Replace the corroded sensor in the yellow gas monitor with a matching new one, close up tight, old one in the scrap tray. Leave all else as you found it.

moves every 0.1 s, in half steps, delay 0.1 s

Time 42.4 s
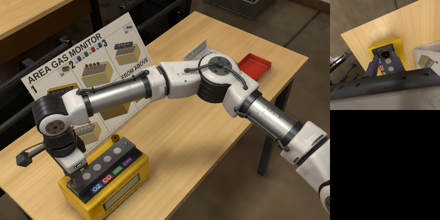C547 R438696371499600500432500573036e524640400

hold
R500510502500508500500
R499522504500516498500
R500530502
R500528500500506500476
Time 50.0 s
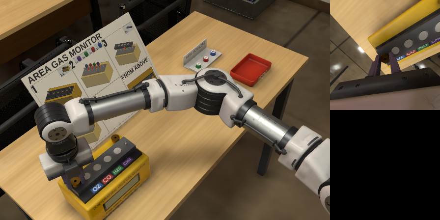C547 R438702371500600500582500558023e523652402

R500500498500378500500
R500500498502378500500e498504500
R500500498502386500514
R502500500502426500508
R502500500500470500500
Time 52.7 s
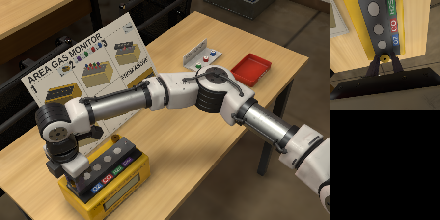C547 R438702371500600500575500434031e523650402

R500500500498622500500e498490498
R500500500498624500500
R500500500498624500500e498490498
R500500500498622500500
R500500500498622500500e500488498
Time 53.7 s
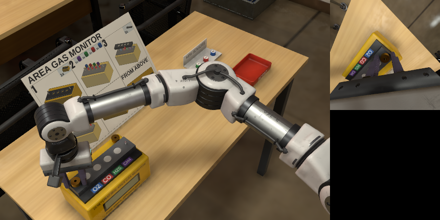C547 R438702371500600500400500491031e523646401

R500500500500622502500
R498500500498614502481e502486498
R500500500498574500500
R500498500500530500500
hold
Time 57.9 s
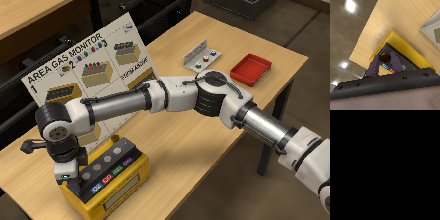C547 R438702371500600500485500599031e523653402

R500498500500598500500
R500500500498620500500e500494500
R500502498498622500500
R498500500498624500500e498494498
R500500500498624500500
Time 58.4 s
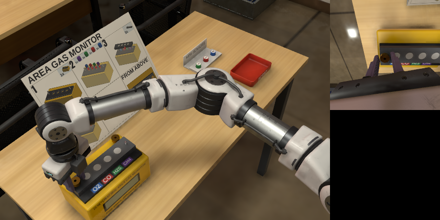C547 R438701371500600500559500581031e523652402

R500500500498624500500e502494500
R500500500498622500500
R500500500498622500500e502492500
R500500500498622500500
R500500500498624500500e502494500
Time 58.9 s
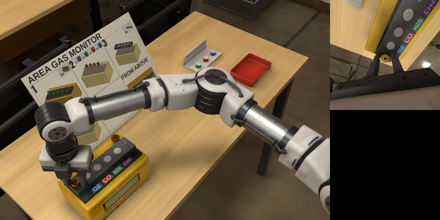C547 R438702371500600500599500483031e523651402

R500500500498624500500
R500498500498622500500e502492500
R500500500498622500500
R500500500498622500500e498488498
R500502500498624500500
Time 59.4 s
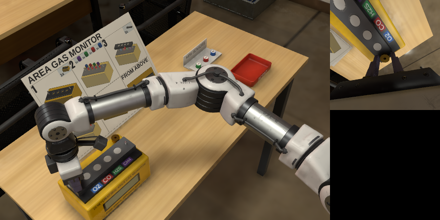C547 R438701371500600500529500404031e523649402

R500498500498624500500e498490498
R500500500498622500500
R500500500498622500500e500488498
R500500500498622500500
R500498500498622500500
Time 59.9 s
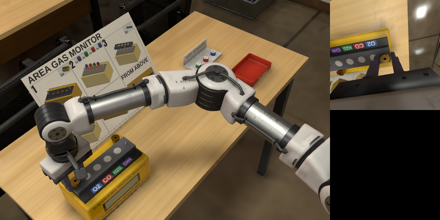C547 R438702371500600500427500431031e523647401

R500500500498622500500e504492501
R500500500498624500500
R500500500500624500500e504486499
R500500500500624500500
R500500500498614502481e500484498
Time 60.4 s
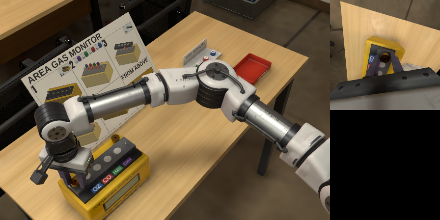C547 R438702371500600500406500534031e523645401

R500500500498574502500
hold
R500500500500504500500
hold
hold
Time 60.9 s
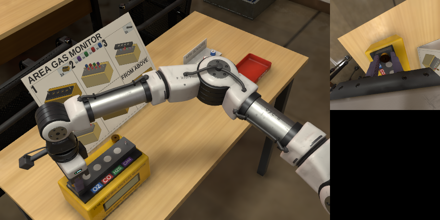C547 R438701371500600500438500578031e524643401

hold
hold
R500500500500492500500
R500500500500450500500
R500500500502406500500e498510502
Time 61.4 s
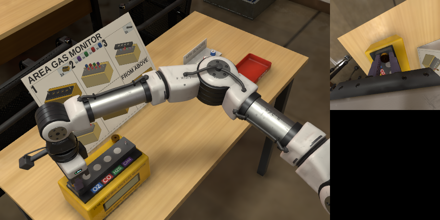C547 R438702371500600500436500577023e524643401

R500500500502382500500
R500500500502378500500e496506499
R500500500502378500500
R500500500502378500500
R500500500502376500500e496508499
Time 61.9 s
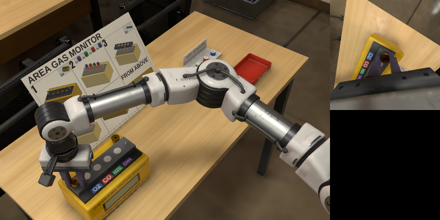C547 R438701371500600500400500490023e523646401

R500500500502376500500
R500500500502378500500e498506500
R500500500502378500500
R500500500502378500500e498506500
R500500500504376501500
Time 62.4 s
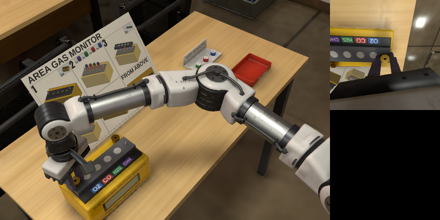C547 R438701371500600500464500407023e523649401

R500500500504376501500e500504500
R500500500502376500500
R500500500502378500500e500502500
R500500500502378500500
R500500500502376500500e500502500
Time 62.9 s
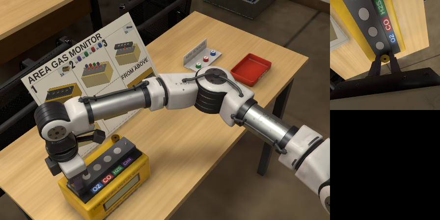C547 R438701371500600500568499426023e523650401

R500500500502376502500
R500500500502378502500e504500503
R500500500502378502500
R500500500502376502500
R500500500502376502500e502502502
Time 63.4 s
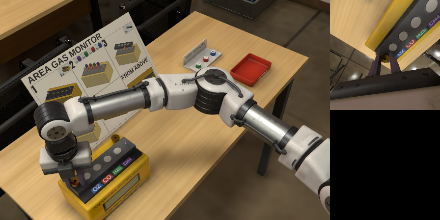C547 R438701371501600500596499527023e522651401

R500500500502378502500
R500500500502378502500
R500500500502376500500e500500500
R500500500502384500515
R500500500502426500508
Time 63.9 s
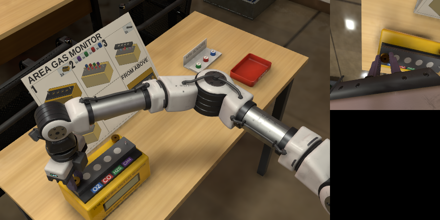C547 R438701371500600500518500598023e522653402

hold
hold
R500500500500500500500
hold
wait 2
R500500500500550500500
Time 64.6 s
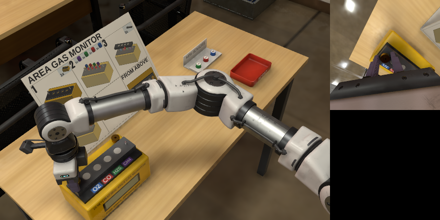C547 R438701371500600500485500599031e522653402

R500500500500598500500e502494500
R500500500498620500500
R500498500498622500500e502492500
R500500500498624500500
R500500500500624500500e504492501
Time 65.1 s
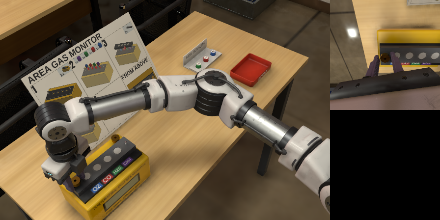C547 R438701371500600500559500581031e522652402

R500502500498622500500
R500500500498622500500e502494500
R500500500498624500500
R500500500498624500500e502492500
R500500500498622500500
